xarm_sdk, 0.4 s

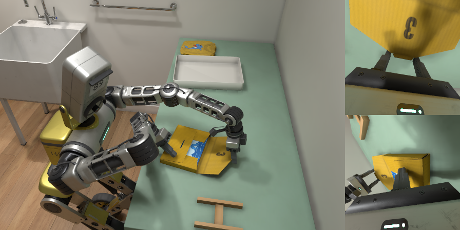R 375 53 840, 71 -15 -69, -68 15 -72, 0. L 639 78 852, 19 -4 -98, 21 98 0, 60. Base. Camera 506 -746 1777, -12 74 -66, 99 16 -1
right.set_servo_cartesian([374.9, 52.6, 840.4, -133.8, 0.1, -102.2])
right.set_gripper_position(0)
left.set_servo_cartesian([639.4, 77.8, 852.2, -179.8, 11.1, 168.0])
left.set_gripper_position(463)
base.move(0.0, 0.0, 0.0)

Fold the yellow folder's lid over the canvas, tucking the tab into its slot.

right.set_servo_cartesian([374.0, 52.0, 832.2, -135.2, -0.3, -102.0])
left.set_servo_cartesian([578.9, 90.4, 918.1, -179.7, 8.6, 168.1])
left.set_gripper_position(461)
base.move(0.1, 0.0, 0.0)
